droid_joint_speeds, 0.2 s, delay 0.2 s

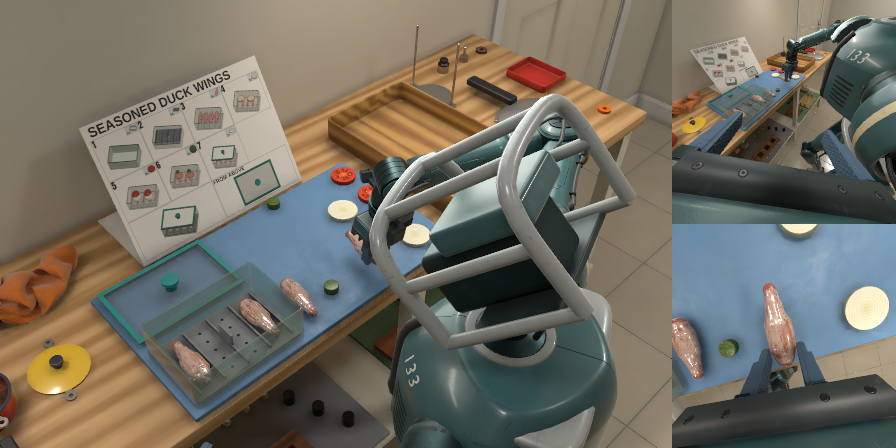R joints 71 93 -81 129 -105 77 67, 337 -397 930, 16 -9 -98, -48 -88 0, 35. L joints -13 59 59 137 -38 85 -43, 236 238 1191, 19 -90 -39, -97 -10 -24, 110. Torso joints 405. Base. Camera -9 576 1921, 30 -68 -66, -91 -41 0

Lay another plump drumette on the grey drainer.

[0.44, -0.75, -0.01, -0.12, 0.21, 0.47, 0.48, 0.71, 0.00, 0.01, 0.00, 0.00, 0.00, 0.00, 0.00, 0.00, -0.002, 0.000, 0.000, 0.00]
